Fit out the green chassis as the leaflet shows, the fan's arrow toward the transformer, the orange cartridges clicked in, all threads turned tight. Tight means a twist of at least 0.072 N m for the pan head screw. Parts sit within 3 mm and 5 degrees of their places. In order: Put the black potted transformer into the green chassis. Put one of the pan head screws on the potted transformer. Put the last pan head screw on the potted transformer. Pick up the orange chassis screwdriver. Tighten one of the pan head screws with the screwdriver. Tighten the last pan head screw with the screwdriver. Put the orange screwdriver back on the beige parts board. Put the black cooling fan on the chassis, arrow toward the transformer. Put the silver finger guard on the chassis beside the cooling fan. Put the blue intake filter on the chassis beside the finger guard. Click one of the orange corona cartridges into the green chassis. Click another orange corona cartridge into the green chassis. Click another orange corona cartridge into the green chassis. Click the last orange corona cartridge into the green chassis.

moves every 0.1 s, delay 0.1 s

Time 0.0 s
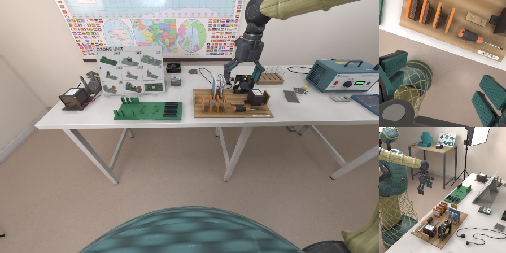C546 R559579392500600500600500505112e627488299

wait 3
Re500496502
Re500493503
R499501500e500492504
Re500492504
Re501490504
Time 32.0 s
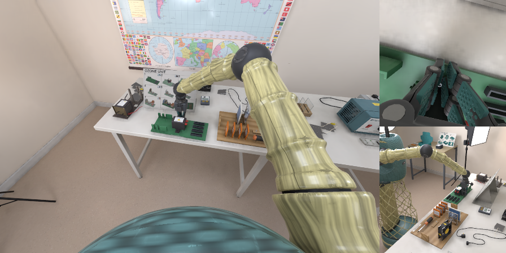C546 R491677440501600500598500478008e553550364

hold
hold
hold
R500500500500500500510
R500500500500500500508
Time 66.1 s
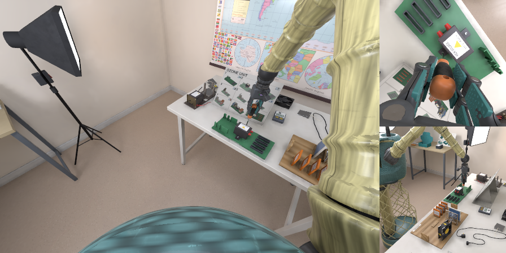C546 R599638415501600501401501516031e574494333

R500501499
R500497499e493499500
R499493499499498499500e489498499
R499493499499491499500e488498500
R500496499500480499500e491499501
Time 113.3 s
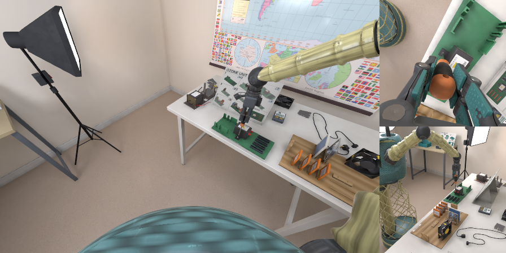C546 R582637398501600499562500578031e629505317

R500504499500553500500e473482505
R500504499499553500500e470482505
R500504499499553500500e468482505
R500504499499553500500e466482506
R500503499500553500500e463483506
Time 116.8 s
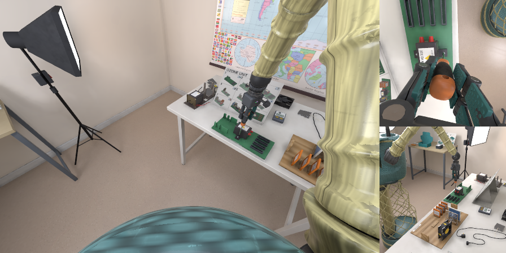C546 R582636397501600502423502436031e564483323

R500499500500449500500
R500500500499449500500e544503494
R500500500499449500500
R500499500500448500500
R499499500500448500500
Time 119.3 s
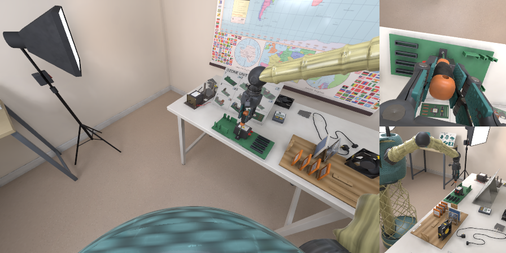C546 R582636398503600501421502561031e647522314

R499499499500459500500
R499499499500471500500e507510499
R499500500500484500500
hold
hold
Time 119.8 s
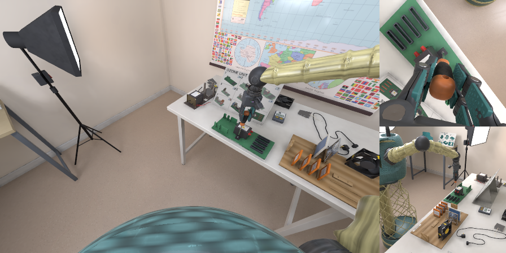C546 R582636397502600502400502509031e650526313

hold
R500501498501500500500
R500503498502500500500
R501504498502500500500
R500504499501501500500
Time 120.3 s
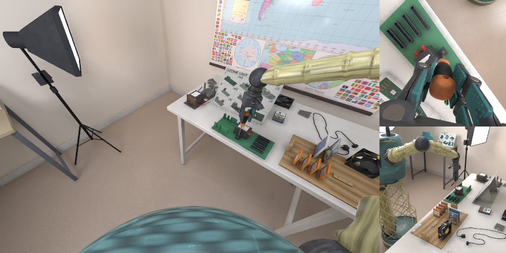C546 R582637397502600504400502509031e651526312

R499503500500509500500
R499502500500520500500
R499502500500534500500e492492503
R499502500500546500500
R499502500500551500500e487486505
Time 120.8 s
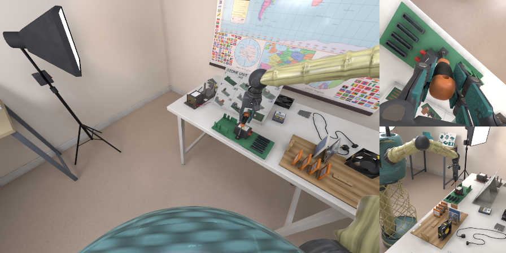C546 R582637397503600503411501546031e647522314

R499502500500552500500
R500502499500553500500e484485505
R500502500500553500500
R500502500500553499500e483485506
R500502500499553499500
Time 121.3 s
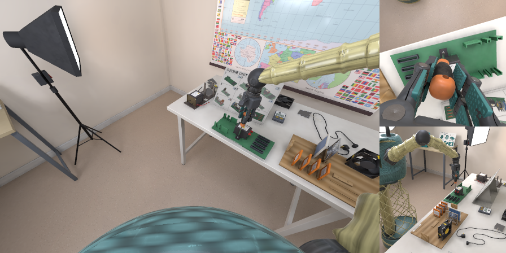C546 R582637397504600501489500599031e639514316

R501502499499552499500
R500502499500553499500e479483505
R500502498500553499500
R501502499499552500500
R501502499499552500500e476483504
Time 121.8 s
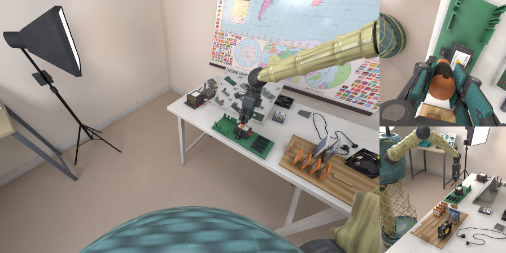C546 R582638397502600498577500564031e629505317

R500502499499553499500
R500502498499553499500e472482505
R500502498499552499500
R500502498499552500500
R500502499499553500500e465483505
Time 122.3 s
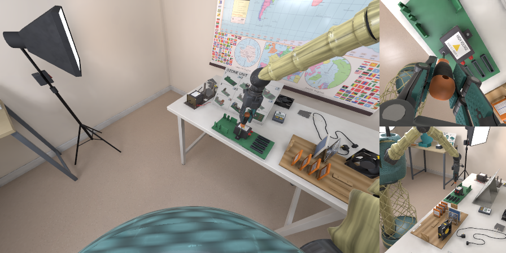C546 R583638397498600498596502471031e615495318

R499502499499553499500
R499502499499552499500e459484507
R500502499499553499500
R500502499499552499500e457488507
R500502499499552499500
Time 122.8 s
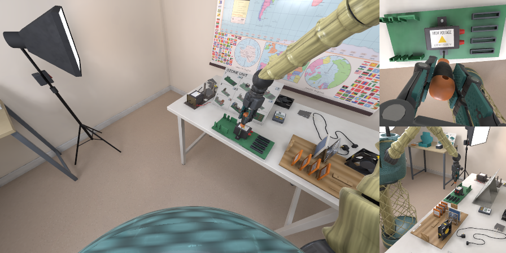C546 R583638397495600501528503404031e596487320

R500503498499553499500
R500503498498553499500e452494508
R499503499498552499500
R499503499499552500500
R499503498499552500500e452501508
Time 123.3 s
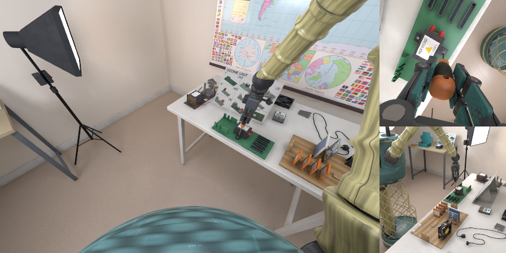C546 R583637396498600504436502423031e573483323

R499502498499553499500
R499502499499551499500e450506508
R499502500500542499500
R499502500500529499500e456510507
R500502500500516499500
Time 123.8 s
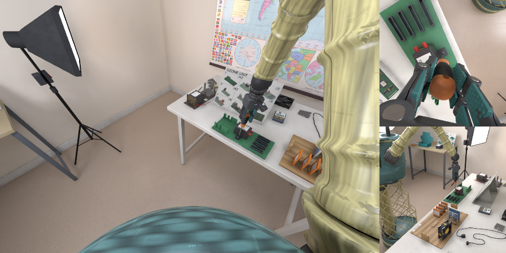C546 R583637396500600505400500500031e551485325

hold
hold
hold
R500498499
R500494500500498499500
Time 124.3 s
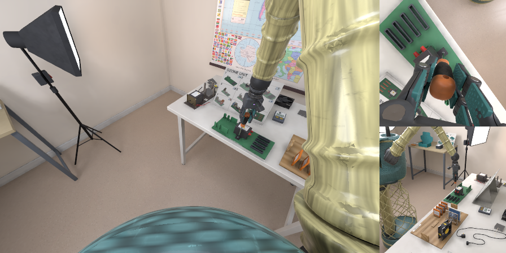C546 R582637396501600505400500509031e548485325

R500493500499491499500
R499496499499481499500
R500499500500466499500
R501500500500454500500
R501500500499449501500
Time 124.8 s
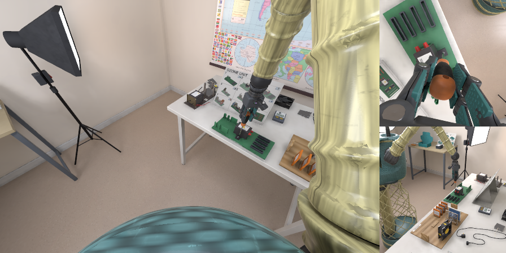C546 R583636396501600504405502470031e558483323

R500500500500449500500e549497495
R499500500500449500500
R499499500500449500500
R500499500500448500500
R500499500499448500500e545507495
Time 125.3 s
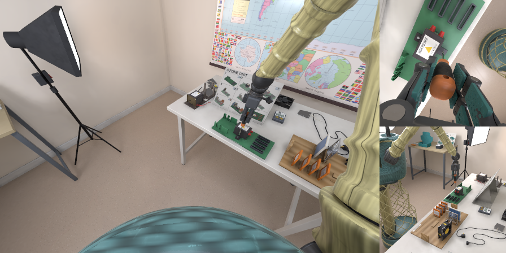C546 R583636396497600503472502404031e581483320

R500499500499449500500
R500500501500449500500
R499500501500448500500e541513496
R499500500499448500500
R499499500499449500500
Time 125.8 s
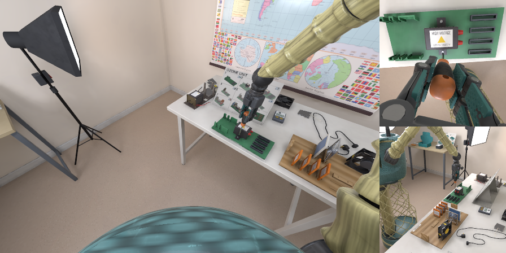C546 R583636396497600499565501424031e604489318

R499499500500449500500e535516497
R499499500500449500500
R499500500500448500500
R498500500500448500500e530520498
R498500500499449500500
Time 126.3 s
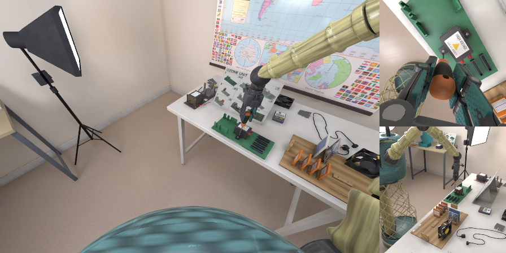C546 R583636397500600497599500512031e621498317

R499499500499449500500
R499500500500448500500e525519498
R498500500500448500500
R499499500500448500500
R499500500500448500500e521519496
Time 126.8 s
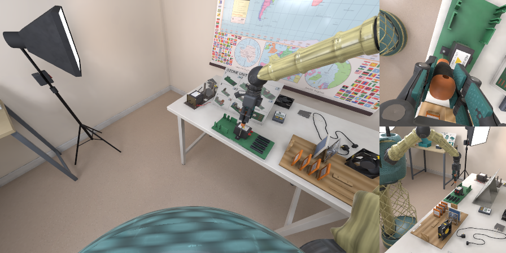C546 R582636397504600498545500589031e633508316

R498500499500448500500
R499500499499448500500e519518496
R499499499499448500500
R499500499500448500500e518518496
R499499500500449500500
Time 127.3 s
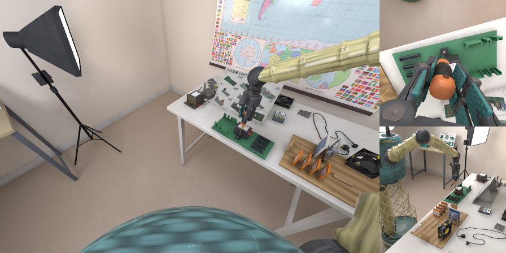C546 R582636397505600501450501587031e644518314

R500499500500449500500
R499500500500450500500e515517495
R499500499500459500500
R500499499499471500500
R499499499499484500500
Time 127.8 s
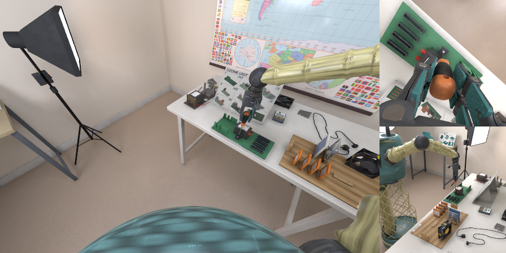C546 R582636397502600504402502519031e650524312

R498500500500494500500
hold
hold
R500501499500501501500
R500504500
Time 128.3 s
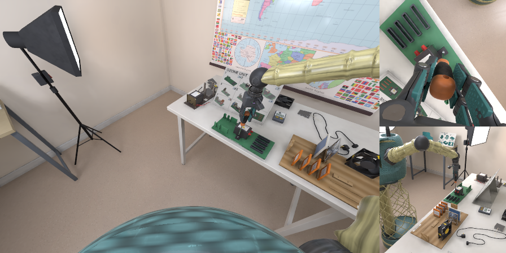C546 R582636397502600504400501509031e651525312

R500505500
R500504500500502500500
R500503500500509500500
R499502500500519500500e497498502
R499502500500534500500
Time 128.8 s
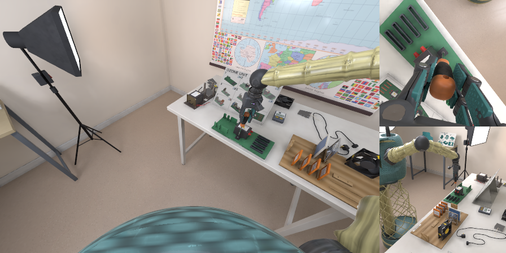C546 R582638397501600504402501519031e650525313

R500502500500546500500e489488504
R500502500500552500500
R500502499500553500500e486485505
R500502500500553500500
R500502500500552500500e483485505
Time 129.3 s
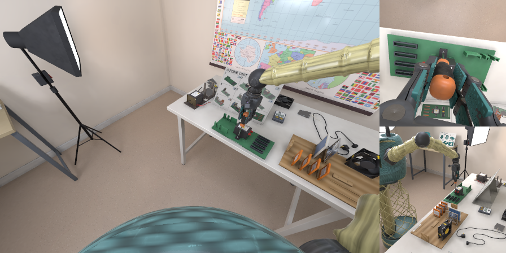C546 R582638397503600502452499588031e643517314

R500503500499553500500
R500503499500553500500e480483505
R501503499499553499500
R501503499499553499500e478483506
R501503499499553499500
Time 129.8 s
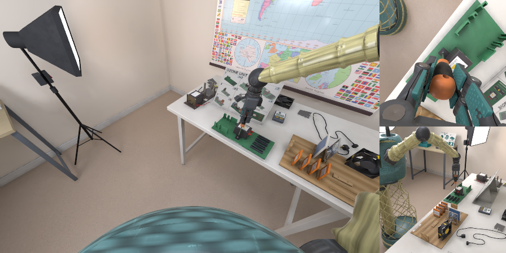C546 R583638397502600499547499588031e633508316

R501503499499552500500e476483505
R501503499499552500500
R500503498499553499500e472482506
R500503499499553499500
R500503499499552499500
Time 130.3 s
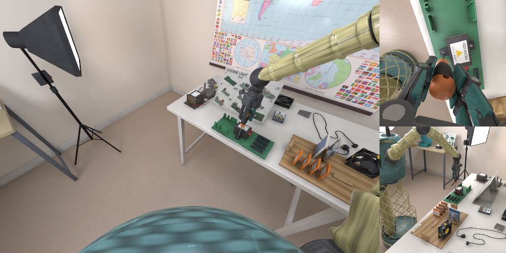C546 R583638397500600498600501510031e620498318

R501503499499553500500e466483506
R501503499499553499500
R500503499498553499500e462485507
R500503498498553499500
R500503498499552499500
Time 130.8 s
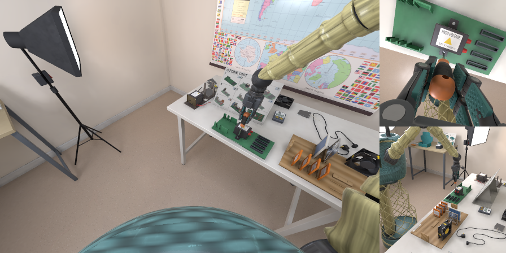C546 R583638397496600500563502422031e603489319

R500503498498553499500e456489507
R500503499498553499500
R501503499498552499500
R500503498498553499500e455495509
R500503498498553499500
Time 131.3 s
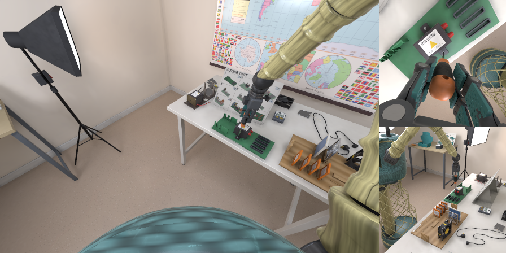C546 R583638397496600503470502405031e581483322

R500503499499552500500
R500503499499552500500
R500503499499553500500e452505508
R499503499499551499500
R499503499499542499500e458507507
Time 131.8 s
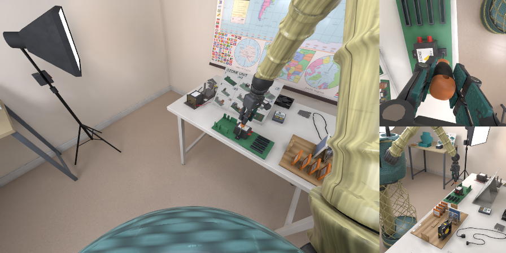C546 R583638396498600504404499472031e558484325

R499503499499530499500e464508507
R500503499499517499500
hold
hold
hold
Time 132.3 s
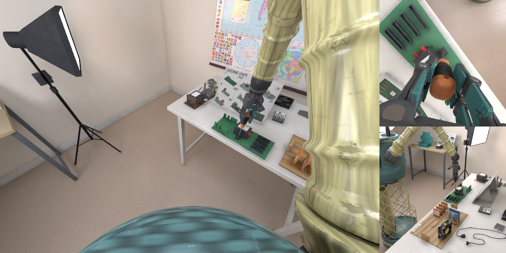C546 R583638396500600504400500510031e549486326

R501498499
R500494499499498499500
R500493500499491499500
R499496500500481499500
R500499499500466500500
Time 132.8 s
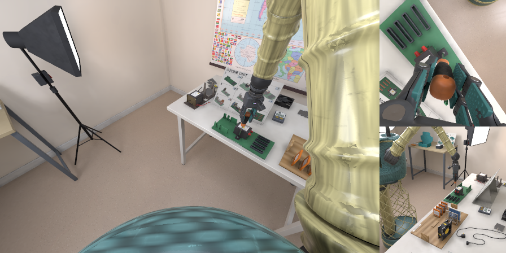C546 R583636396501600504400501500031e550484325

R501500500500454500500
R501500500500450500500e547495494
R500499500500449500500
R499499500500448500500
R500499500500448500500
